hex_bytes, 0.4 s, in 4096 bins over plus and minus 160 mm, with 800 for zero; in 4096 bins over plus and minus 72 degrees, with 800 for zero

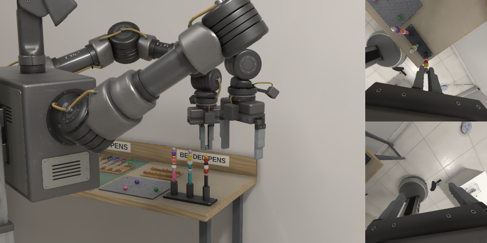R 140 363 1344, 0 100 0, 59 0 -81, 110. L 70 453 1720, 0 100 0, 98 0 20, 11. Camera 640, 0 21 98, 100 1 0

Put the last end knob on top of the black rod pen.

8008008008008008000008157FC8BD800800800EC9
